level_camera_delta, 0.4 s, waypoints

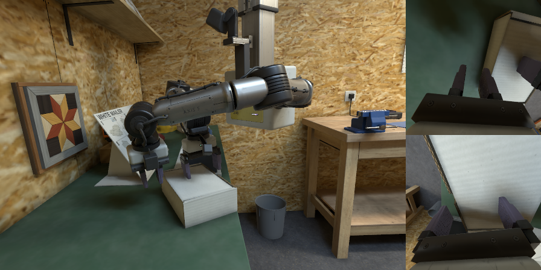R -17 259 651, 6 100 3, -91 6 -42, 93. L -153 242 558, -2 98 22, 92 -7 39, 30. Base. Camera 343, -1 22 97, 100 6 0

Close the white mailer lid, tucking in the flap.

R490467513502500498460 L500501501500500500470 B500500500
